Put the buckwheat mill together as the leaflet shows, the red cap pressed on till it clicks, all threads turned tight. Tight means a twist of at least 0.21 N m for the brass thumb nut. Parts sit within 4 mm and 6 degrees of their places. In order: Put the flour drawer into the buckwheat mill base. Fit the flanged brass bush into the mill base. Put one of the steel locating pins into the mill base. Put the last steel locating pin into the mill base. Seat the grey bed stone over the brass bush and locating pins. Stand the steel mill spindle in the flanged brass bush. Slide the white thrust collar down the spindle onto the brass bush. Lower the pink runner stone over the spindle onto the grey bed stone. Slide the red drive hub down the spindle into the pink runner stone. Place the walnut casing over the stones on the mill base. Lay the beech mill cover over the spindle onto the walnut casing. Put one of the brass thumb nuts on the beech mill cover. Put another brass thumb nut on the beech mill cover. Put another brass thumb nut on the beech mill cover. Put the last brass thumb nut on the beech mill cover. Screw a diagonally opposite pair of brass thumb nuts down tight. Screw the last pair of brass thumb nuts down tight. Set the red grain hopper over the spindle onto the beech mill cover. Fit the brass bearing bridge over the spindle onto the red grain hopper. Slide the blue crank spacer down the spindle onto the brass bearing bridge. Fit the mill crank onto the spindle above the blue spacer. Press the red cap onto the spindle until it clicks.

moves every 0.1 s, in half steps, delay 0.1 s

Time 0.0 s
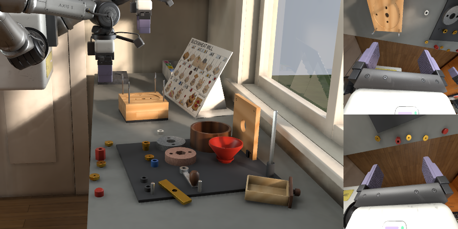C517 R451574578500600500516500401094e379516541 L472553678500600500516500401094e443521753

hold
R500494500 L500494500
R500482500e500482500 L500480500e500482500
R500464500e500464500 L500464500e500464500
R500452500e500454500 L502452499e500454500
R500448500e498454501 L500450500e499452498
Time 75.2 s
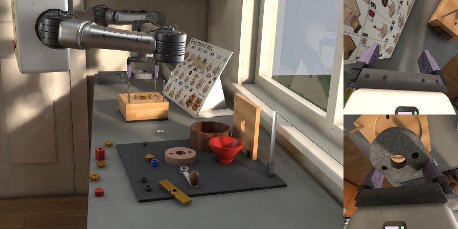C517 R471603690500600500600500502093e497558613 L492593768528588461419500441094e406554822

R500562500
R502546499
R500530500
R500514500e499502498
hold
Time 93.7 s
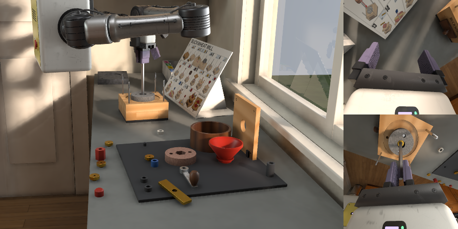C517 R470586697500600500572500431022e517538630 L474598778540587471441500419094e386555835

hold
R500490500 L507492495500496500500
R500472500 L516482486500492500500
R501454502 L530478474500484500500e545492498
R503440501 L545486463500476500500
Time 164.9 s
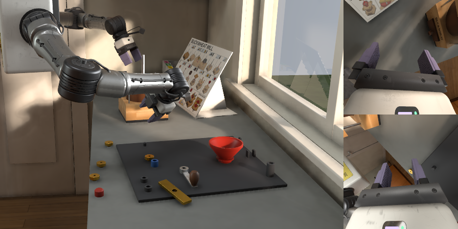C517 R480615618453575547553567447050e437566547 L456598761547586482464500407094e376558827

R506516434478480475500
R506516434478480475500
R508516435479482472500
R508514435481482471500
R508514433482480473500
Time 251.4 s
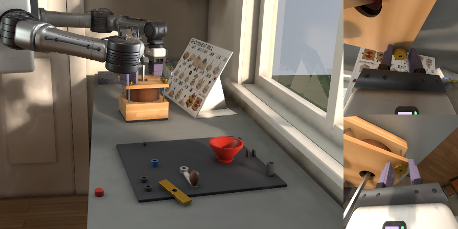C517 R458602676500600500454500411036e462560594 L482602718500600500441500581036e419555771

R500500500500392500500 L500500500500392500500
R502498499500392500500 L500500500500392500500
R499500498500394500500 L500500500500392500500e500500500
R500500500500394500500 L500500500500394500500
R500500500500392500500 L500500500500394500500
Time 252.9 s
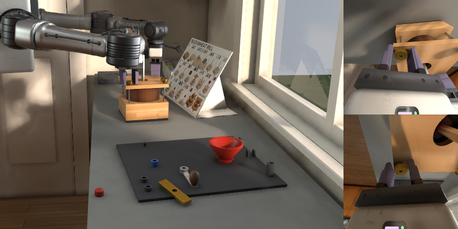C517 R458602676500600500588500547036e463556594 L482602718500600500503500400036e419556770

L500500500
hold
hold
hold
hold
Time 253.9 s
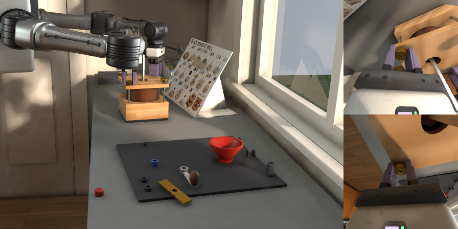C517 R458602676500600500600500499025e463557594 L482602718500600500454500411026e419556770

R500500500500608500500 L500500500500608500500
R500500500500608500500 L500500500500608500500
R500500500500606500500 L500500500500606500500
R500498500500606500500e501502502 L500500500500606500500e499492498
R498498501500608500500 L500500500500608500500
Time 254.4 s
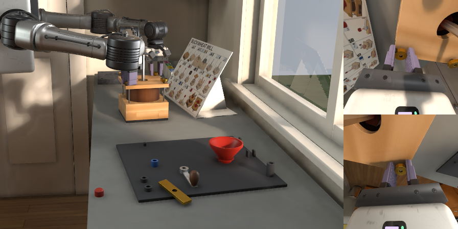C517 R459602676500600500563500422025e463558594 L482602718500600500402500479026e419556770

R498498501500608500500 L500500500500608500500
R498498501500606500500 L498500501500608500500
R498498501500606500500e502500504 L498500501500608500500e498492501
R498498501500608500500 L498500501500608500500
R498498501500608500500 L498500501500606500500
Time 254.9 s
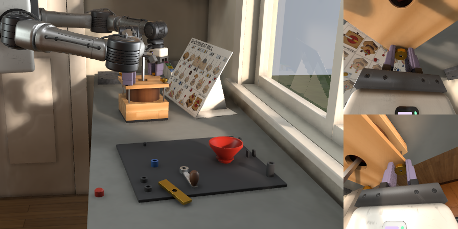C517 R459602676500600500461500408025e462559594 L482602718500600500436500577026e419554770

R499498503500608500500 L498500501500606500500
R499498503500600500500 L498500501500600500500
R499498503500564500500 L498498501500564500500e502494499
L498498501500524500500
R499498503500504500500
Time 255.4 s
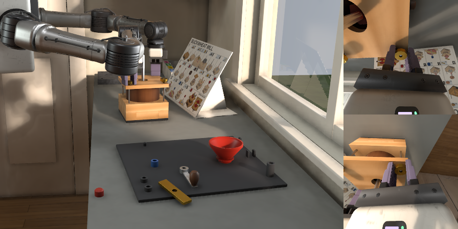C517 R459602676500600500412500452025e462561594 L482602718500600500497500600026e419553770

hold
R499498503500500500511 L498498501500500500510
hold
hold
hold
hold
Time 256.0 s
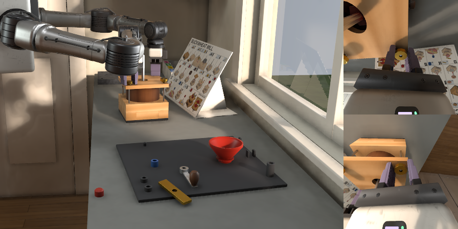C517 R458602676500600500412500453036e462561594 L482602718500600500498500600031e419553771

hold
R502500499498492501500 L500502500500492500500
R500500500498456501500e503490501 L500502500500456500500
R500500500500418500500 L500500500500418500500
R500500500500398500500 L500498500500398500500e503502497
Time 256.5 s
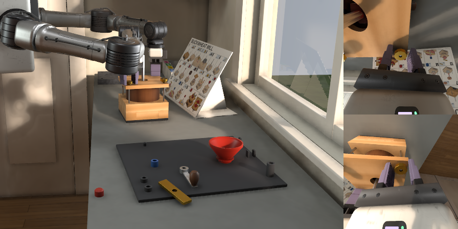C517 R458602676500600500424500435036e462560594 L482602718500600500477500597036e419554771

R500500500500394500500 L500500500500392500500
R500500500500392500500 L500500500500392500500e500498500
R500500500500392500500 L500500500500394500500
R500500500500394500500 L500498500500394500500
R500500500500400500500 L500500500500400500500
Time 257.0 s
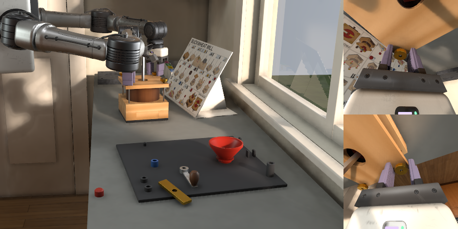C517 R458602676500600500511500401036e463559594 L482602718500600500406500535036e419555770

R499500498500436500500 L500500500500436500500
L500500500500476500500
R500500500
R501500502500500500464 L500500500500500500463
Re502490504
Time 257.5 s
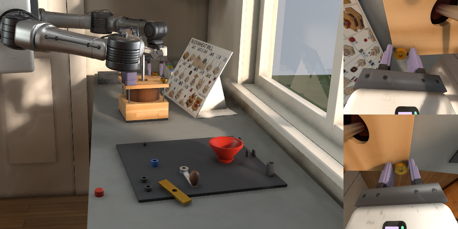C517 R458602676500600500547500412036e462559594 L482602718500600500400500497036e419555770

hold
hold
hold
hold
R498500501
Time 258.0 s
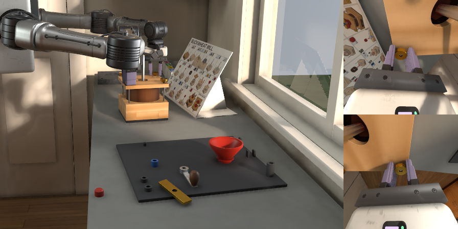C517 R459602676501600500547500412025e463557594 L482602718500600500400500497026e419555770

hold
R498500501501506502500 L500500500500508500500e500494500
R498500501501544502500 L500500500500544500500e500494500
R498500501500584500500 L500500500500584500500
R498500501500606500500 L498500501500604500500
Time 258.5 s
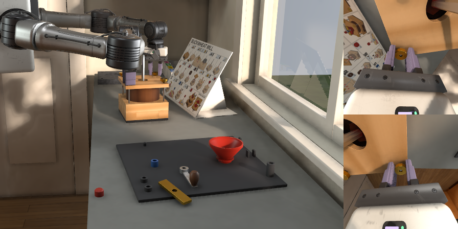C517 R459602676500600500519500402025e463558594 L482602718500600500404500528026e419555770

R498500501500610500500 L498500501500608500500e499492503
R498500501500612500500 L498500501500608500500
R499500503500604500500 L498500501500602500500
R499500503500570500500 L498500501500566500500
L498500501500528500500
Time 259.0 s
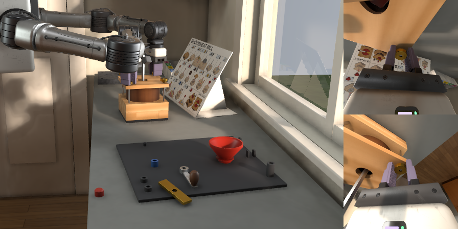C517 R458602676500600499439499421027e462560594 L482602718500600500456500590025e419554771

hold
hold
R500500500500546500500 L501500502501548502500
R500500500500582500500 L501500502501584502500
R500500500500564500500e499498498 L500500500500566500500e503494501
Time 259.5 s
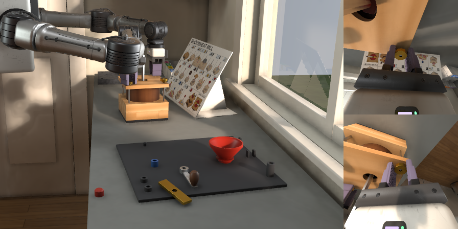C517 R458602676500600500418499443027e462561594 L482602718499600500486500599027e419554770

R500500500500524500500 L498500501
hold
R500500500500500500500
R500500500500500500512 L498500501500502500511
hold
hold
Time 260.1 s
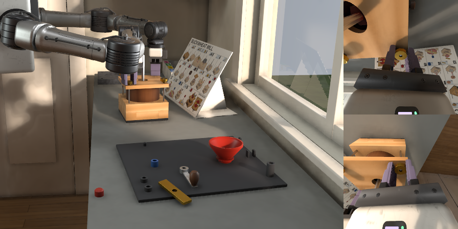C517 R458602676500600500412500453026e462560594 L482602718500600500497500600026e419553770

hold
hold
hold
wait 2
R500498500 L500498500
R500482500 L502482499
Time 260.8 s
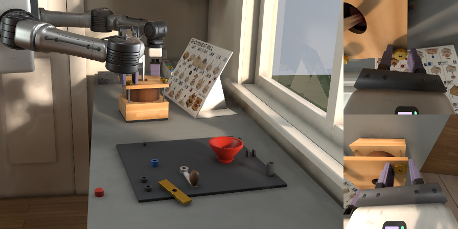C517 R458602676500600500412500453038e462560594 L482602718500600500498500600037e419553771

R500466500 L502466499
R501462502 L500462500
R501470502500492500506 L500470500500492500506
R500484500500454500500 L500484500500454500500
R499496498500412500500 L500496500500412500500e500496500
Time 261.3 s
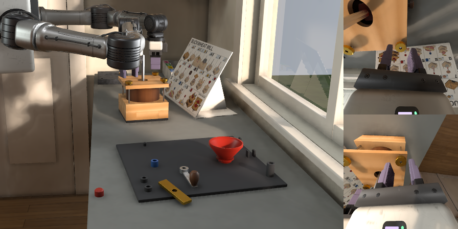C517 R458595676500600500419500441038e463557595 L482594718500600500484500599037e419550771

R499500498500390500500 L500502500500390500500
R500500500500386500500 L498498501500392500500
R501500502500386500500e501492497 L488490497500426500500
R503498501500392500500 L475484493500460500500
R512490503500426500500 L459484487500472500500e492486521
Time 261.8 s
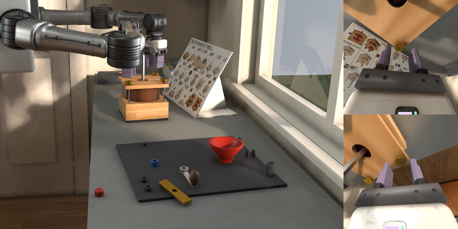C517 R459595676500600500506500400044e463556594 L479593718500600500421500561043e418549772

R523484507500460500500 L449490483500468500500
R539484513500472500500 L443496484500464500500
R553490516500468500500 L440500483501462502500
R560496517500464500500 L437502482499462503500
R560500517500462500500 L439502481498462501500
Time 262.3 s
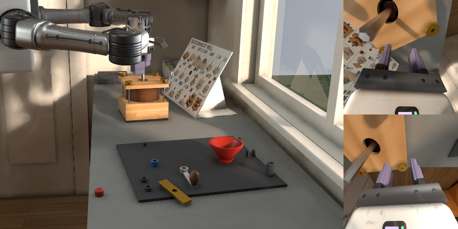C517 R470592679500600500540500408044e464554598 L464592713500600500405500533043e415549778

R560502517500462500500 L443506484500464500500
R561504519500462500500 L447508484500468500500e494498511
R560506517499464498500 L454510485501472502500
R555506515499466498500e505492522 L462510488501476502500
R545508513500472500500e504494518 L473514492500484500500
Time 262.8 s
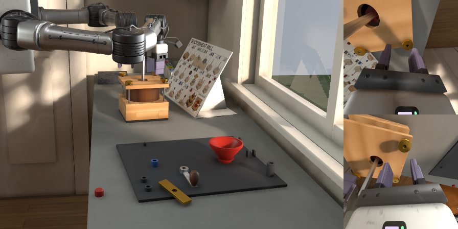C517 R485593684500600499568500427044e466554604 L451594709500600501400500505043e413549782

R538512512502476499500 L482516495498482501500
R526516508502484499500 L492512497498450501500
R518516505499484498500 L497504499500412500500
R508510503499452498500 L500500500500392500500
R503504501500416500500 L500500500500388500500
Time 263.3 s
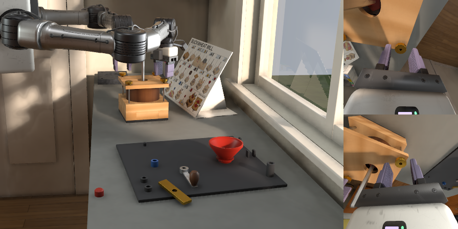C517 R492596686500600500585500447044e466555608 L449596709500600500413500450043e413551782

R500500500500398500500 L500500500500388500500
R500500500500394500500e500492500 L500500500500390500500e502498499
R500500500500394500500 L500500500500390500500
R500500500500394500500 L503500501500388500500
R500500500500394500500 L500500500500388500500
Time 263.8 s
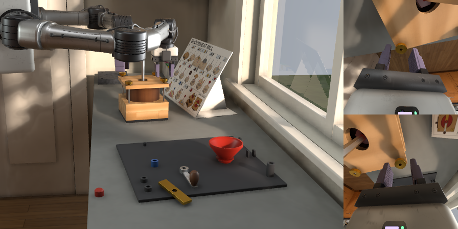C517 R492596686500600500592500538044e466554608 L449596709500600500497500400043e413552782

R500500500500394500500 L500500500500396500500
R500500500500396500500e501494502 L500500500500434500500
R500500500500396500500 L500500500500474500500
R500498500500394500500
R499500498500394500500
